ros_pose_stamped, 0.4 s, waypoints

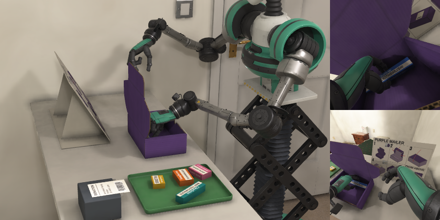R 490 -227 227, 0 58 -81, 100 2 1, 36, tips 15 22 124, 23 73 125, 6 72 125, -10 40 66, -21 39 60. L 537 9 27, 40 1 -92, -91 -2 -40, 28, tips 15 -26 124, 24 -69 126, 6 -69 126, -10 -43 56, -22 -42 50. Base. Camera 1052 1803 900, -29 -88 -38, -95 30 2
right_pose: {position: {x: 0.4904, y: -0.2272, z: 0.2266}, orientation: {x: -0.666, y: -0.681, z: -0.216, w: 0.215}}
right_gripper: {position: 0.0355}
right_thumb: {thumb_x: 0.0151, thumb_y: 0.0216, thumb_z: 0.1242}
right_index: {index_x: 0.0234, index_y: 0.0725, index_z: 0.1252}
right_middle: {middle_x: 0.0059, middle_y: 0.0717, middle_z: 0.1253}
right_ring: {ring_x: -0.0100, ring_y: 0.0402, ring_z: 0.0661}
right_little: {little_x: -0.0213, little_y: 0.0389, little_z: 0.0596}
left_pose: {position: {x: 0.5366, y: 0.0095, z: 0.0270}, orientation: {x: -0.698, y: 0.686, z: -0.144, w: 0.147}}
left_gripper: {position: 0.0283}
left_thumb: {thumb_x: 0.0146, thumb_y: -0.0258, thumb_z: 0.1239}
left_index: {index_x: 0.0237, index_y: -0.0690, index_z: 0.1256}
left_middle: {middle_x: 0.0062, middle_y: -0.0693, middle_z: 0.1260}
left_ring: {ring_x: -0.0104, ring_y: -0.0432, ring_z: 0.0556}
left_little: {little_x: -0.0220, little_y: -0.0422, little_z: 0.0504}
base: {forward: 0.0000, left: 0.0000, turn_left: 0.000}

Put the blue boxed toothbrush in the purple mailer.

right_pose: {position: {x: 0.4897, y: -0.2272, z: 0.2263}, orientation: {x: -0.667, y: -0.682, z: -0.216, w: 0.211}}
right_gripper: {position: 0.0354}
right_thumb: {thumb_x: 0.0151, thumb_y: 0.0207, thumb_z: 0.1244}
right_index: {index_x: 0.0234, index_y: 0.0726, index_z: 0.1252}
right_middle: {middle_x: 0.0059, middle_y: 0.0719, middle_z: 0.1254}
right_ring: {ring_x: -0.0101, ring_y: 0.0395, ring_z: 0.0662}
right_little: {little_x: -0.0205, little_y: 0.0390, little_z: 0.0596}
left_pose: {position: {x: 0.5125, y: 0.0122, z: 0.0993}, orientation: {x: -0.698, y: 0.686, z: -0.145, w: 0.148}}
left_gripper: {position: 0.0469}
left_thumb: {thumb_x: 0.0147, thumb_y: -0.0131, thumb_z: 0.1238}
left_index: {index_x: 0.0237, index_y: -0.0803, index_z: 0.1246}
left_middle: {middle_x: 0.0062, middle_y: -0.0805, middle_z: 0.1251}
left_ring: {ring_x: -0.0104, ring_y: -0.0422, ring_z: 0.0576}
left_little: {little_x: -0.0210, little_y: -0.0392, little_z: 0.0534}
base: {forward: 0.0000, left: -0.0002, turn_left: 0.000}
